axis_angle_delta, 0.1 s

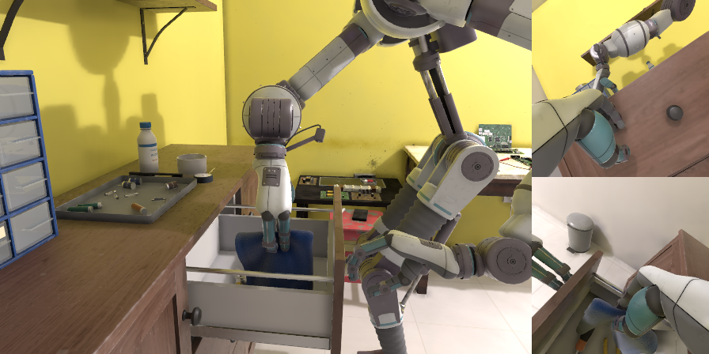R 326 478 184, -2 -27 -96, 0 96 -27, 4, tips 20 39 154, 30 62 155, 6 64 154. L 153 478 111, 71 0 -70, -70 1 -71, 35, tips 21 -30 153, 30 -86 155, 6 -86 154. Camera 233 1221 520, 16 -95 -26, -99 -16 -1

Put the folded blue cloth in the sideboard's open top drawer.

right position: 0.1 -1.1 -2.0; rotation: 0.89 -0.45 0.00 0.8; gripper: 0.0; thumb: 0.2 2.1 -0.6; index: -0.1 -0.9 -0.4; middle: 0.0 -0.5 -0.3
left position: 0.0 0.0 0.0; gripper: 3.5; thumb: 0.0 0.0 0.0; index: 0.0 0.0 0.0; middle: 0.0 0.1 0.0
